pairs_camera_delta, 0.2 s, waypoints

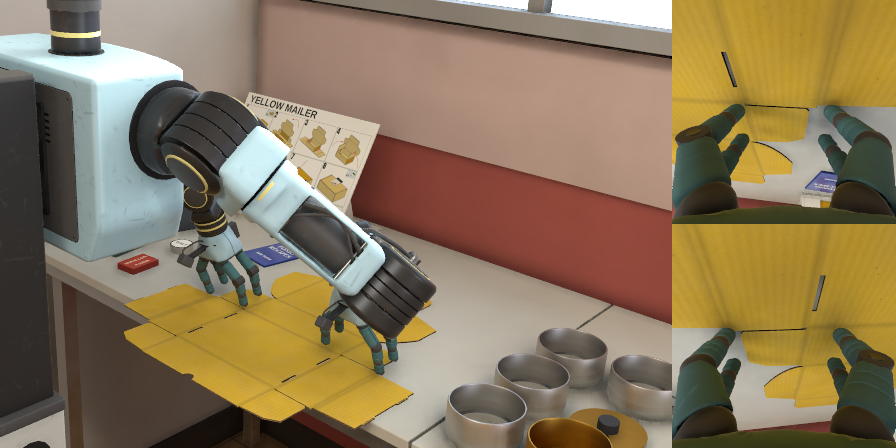R 39 208 1511, 7 80 60, -77 -34 54, 101, tips 19 -58 132, 19 59 131, -19 59 131, -19 -59 131. L -199 124 1703, 22 85 47, -73 -18 66, 81, tips 18 49 131, 19 -48 131, -19 -48 131, -19 48 131. Base. Camera 1520, 6 -94 -35

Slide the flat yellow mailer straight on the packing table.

R: position x=-18 y=-14 z=-21 rotation rx=-1.6 ry=+0.5 rz=+1.4 grip=-3 thumb thumb_x=+1 thumb_y=+3 thumb_z=+1 index index_x=+0 index_y=+0 index_z=+0 middle middle_x=+0 middle_y=+0 middle_z=+0 ring ring_x=+0 ring_y=-1 ring_z=+0 | L: position x=+16 y=-30 z=+5 rotation rx=-6.9 ry=+2.2 rz=-2.8 grip=+1 thumb thumb_x=+1 thumb_y=+1 thumb_z=+0 index index_x=+0 index_y=+0 index_z=+0 middle middle_x=+0 middle_y=+0 middle_z=+0 ring ring_x=+0 ring_y=+0 ring_z=+0 | base forward=+0 left=+0 turn_left=+0.0
